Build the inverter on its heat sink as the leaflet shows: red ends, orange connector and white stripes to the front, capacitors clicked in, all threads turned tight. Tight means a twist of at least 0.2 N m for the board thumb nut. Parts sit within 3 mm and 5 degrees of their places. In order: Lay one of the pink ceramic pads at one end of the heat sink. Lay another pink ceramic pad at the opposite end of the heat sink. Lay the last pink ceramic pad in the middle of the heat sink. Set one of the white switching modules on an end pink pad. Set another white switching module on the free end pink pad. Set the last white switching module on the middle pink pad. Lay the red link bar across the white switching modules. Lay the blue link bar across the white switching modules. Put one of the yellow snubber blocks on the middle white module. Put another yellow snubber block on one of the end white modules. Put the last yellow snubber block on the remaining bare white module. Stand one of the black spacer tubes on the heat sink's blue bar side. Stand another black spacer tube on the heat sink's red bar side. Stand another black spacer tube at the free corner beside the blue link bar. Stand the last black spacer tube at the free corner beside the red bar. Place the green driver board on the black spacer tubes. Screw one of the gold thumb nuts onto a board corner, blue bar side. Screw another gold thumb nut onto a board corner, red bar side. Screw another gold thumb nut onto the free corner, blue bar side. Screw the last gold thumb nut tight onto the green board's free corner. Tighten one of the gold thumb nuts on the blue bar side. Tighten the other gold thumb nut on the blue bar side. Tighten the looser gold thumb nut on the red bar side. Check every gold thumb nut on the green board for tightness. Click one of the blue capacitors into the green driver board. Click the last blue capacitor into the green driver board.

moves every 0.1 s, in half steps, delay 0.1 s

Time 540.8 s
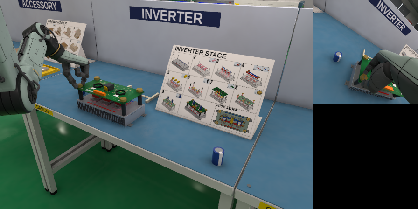C527 R415597488503600503574495568007t514537648i522572650m508554576r487551568e411559379

hold
Rt513536485i507463482r500500499
R500500500500502500500t512530489i505470487m500501497r499501497
R502500499500508500500t512523493i504477491
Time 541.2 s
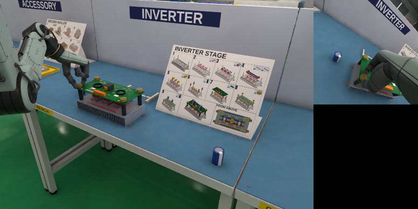C527 R415597488503600503574495567008t515536648i521572650m508554575r486552567e411559380

R501500497500512500500t511521494i503479493m500500499r500501499
R499502498498512501500t509523493i503478492m500500501r500500501
R500502500498512501500i503476491
Rt508528490i505472488m500500502
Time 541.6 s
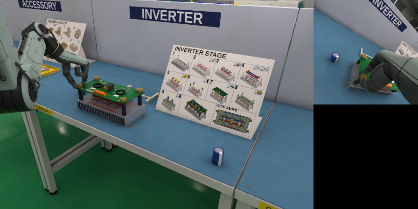C527 R416597487503600503579496561009t518536648i521572650m508555574r486552566e411559382

Rt509532488i506468486
Rt509536486i504464483r500499501
Rt508540483i503461479
R498500501500502500500t509542481i506460478
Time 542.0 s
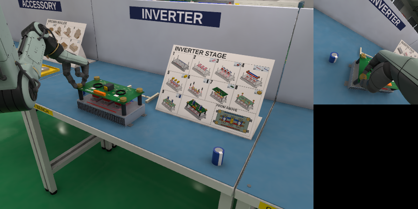C527 R416597487503600502580496560008t518536648i523572650m508555575r486552567e411559382

R496500502500510500500i507460479
R497500504500518500500t511542481
R497500504500520500500
R498500501500516500500
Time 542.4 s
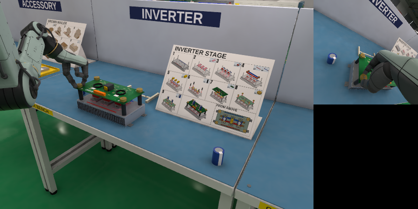C527 R416597488504600502586496551008t516536648i522572650m508555575r486551567e409558385

R498500501
R498500501500504500500
Rt516542481i508461480
hold
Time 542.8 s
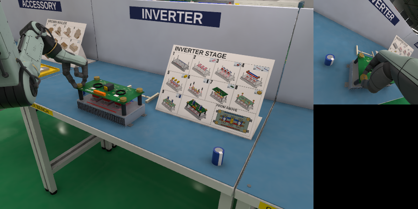C527 R415597488504600502588496548007t515537648i522572650m508555575r486551567e409558386

R500500500500506500500
R501500497500522500500
R500500496500536500500
R501502497497540499500
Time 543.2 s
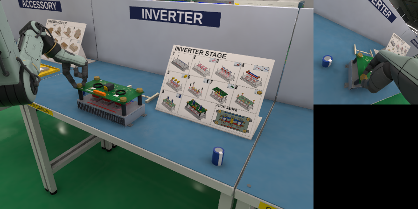C527 R416597487504600502594496535008t516536648i521572650m508555575r486551567e408557390

R501500497497534499500
R500500496500518500500t517543480i508462480
R500500496500506500500
hold
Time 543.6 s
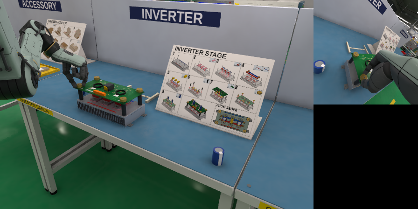C527 R416597487504600501598496521007t516537648i522572650m508555575r486551567e406556394

hold
R500500500500510500500
R500500500500518500500
R500500500500520500500t518543480
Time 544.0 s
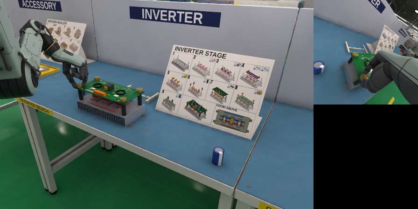C527 R416597487504600501599495515007t515536648i522572650m508555575r486551567e406555396

R500500500498520501500
R500500500498514501500
R500500500500506500500
Rt520543480i507462481
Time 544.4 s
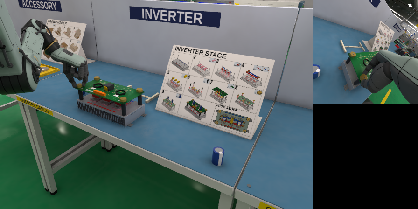C527 R416597487504600500600496506007t515536648i522572650m508555575r486551567e405554399

hold
Rt517534487i505471487
Rt506512497i501489497
Rt500499500i501500500
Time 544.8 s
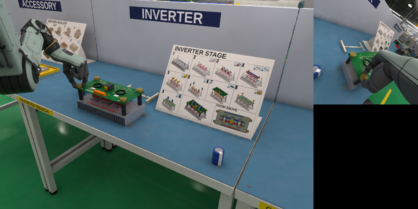C527 R416597487504600500600496507008t515536648i521572650m508555575r486551567e405554399

Ri501500500
Ri500500499
Rt501500500i500500499
R500498500500500500500t501498500i500502500
R505480496500494500500t503495500i499507500m500498503r500499503
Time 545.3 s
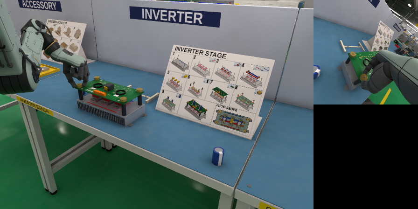C527 R416596487504600500600496506012t514533648i522575650m508555575r486551567e405554399

R512462492500486500500t505492500i498511500m500499507r500499506
R524462484500472500500m500500507r500499506
R535474477500460500500t502498501i499504500m500500507r500499507
R544486471500452500500m500499506r501499506
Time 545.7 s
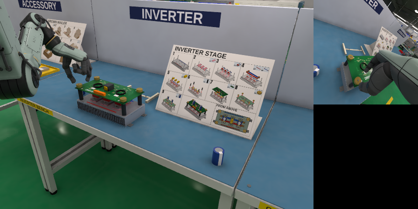C527 R420589484504600501597496526024t519526648i520585650m508553584r486550575e408557391

R545490472500450500500r501499505
R543494473502450499500m500500503
R541498474502452499500m500500502
R538498473500454500500m500500502
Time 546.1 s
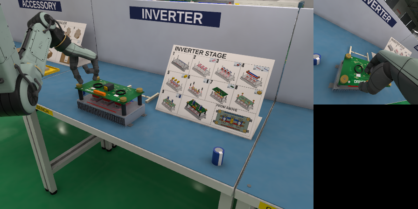C527 R430588478503600502580496560023t519527649i520585650m508552588r487549580e413560374

R536498474500456500500
R535500477502460499500
R532502478502462499500
R530502479500464500500
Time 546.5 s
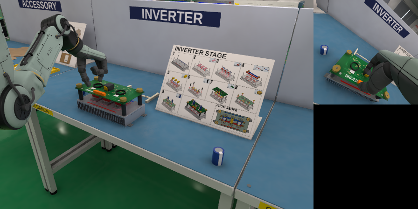C527 R438588473502600503556496582023t519527649i520585650m508552589r487549580e414560363

R529500482500466500500
R529500482500468500500
R529500482500468500500
R527500483500468500500
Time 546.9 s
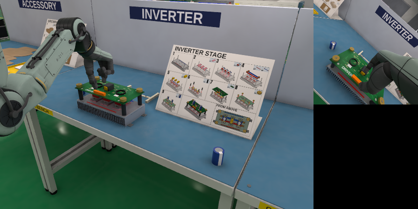C527 R444588469501600504533496594023t519527649i520585650m508552589r487549580e412560360

R527500483500468500500
R529500482500466500500
R531500481500466500500
R531500481500464500500
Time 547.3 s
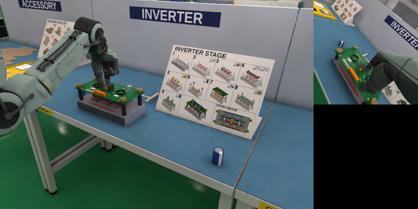C527 R450588465500600504508496600023t519527649i520585650m508552589r487549580e412560362

R533502480500462500500
R536502479500460500500
R538504478499458498500
R539506475499454498500
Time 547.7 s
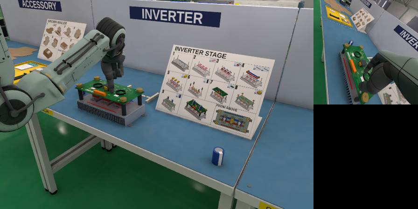C527 R458588460499600505477495597023t519527649i520585650m508552589r487549580e416560368

R541508474498452501500
R540512477498454501500
R534520479498458501500
R524530484497472499500
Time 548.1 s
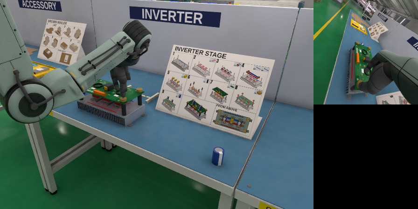C527 R466591455497600504445495583023t519527649i520585650m508552589r487549580e426559376

R512536492497486499500
R503524496
hold
hold
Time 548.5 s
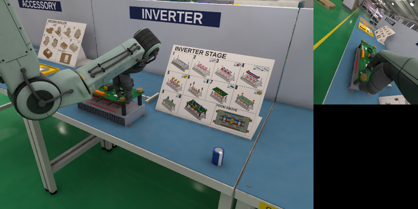C527 R468596454497600503440496580023t519527649i520585650m508552589r487549580e427558377

Rt501504500i500498500
R501500502t500507500i500495500
Ri500495500
Rt500506500i500495500
Rt500505500i500495500
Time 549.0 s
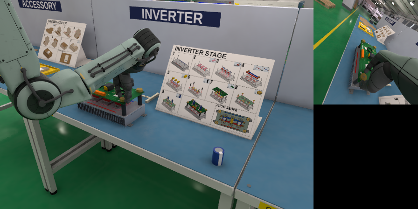C527 R468596454497600503440496580014t519533649i520581650m508552589r487549580e427558377

Rt500501499i500495500
Rt500500499i501494500
Rt500503499i500499499
Rt501510498i501494498m500500499r500500499
